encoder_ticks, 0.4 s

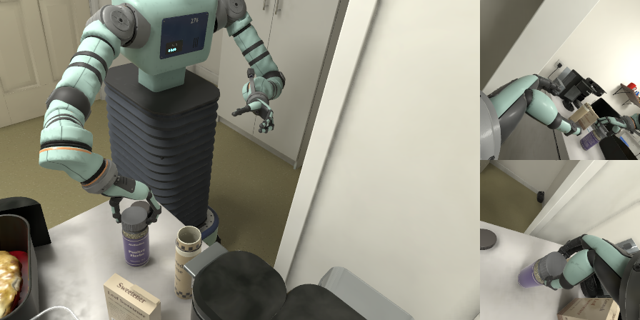R joints 48 56 7 52 116 -119 -26, 544 -495 980, 1 1 -100, 60 80 1, 43, tips 12 9 104, 18 65 105, 3 64 105. L joints 45 22 -47 107 6 -34 143, 497 -115 1048, 9 -100 0, -100 -9 0, 74, tips 13 4 104, 18 -82 105, 3 -83 105. Torso joints 252. Camera 999 -772 1526, -49 64 -59, 73 68 12
2600,2691,2124,2644,3371,694,1753,43,12,9,104,18,65,105,3,64,105,2562,2296,1512,3261,2121,1667,3670,74,13,4,104,18,-82,105,3,-83,105,252

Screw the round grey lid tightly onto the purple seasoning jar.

2556,2689,2132,2699,3319,766,1804,28,15,41,97,17,46,101,4,53,102,2565,2294,1512,3257,2122,1667,3670,74,13,4,104,18,-83,105,3,-82,105,251
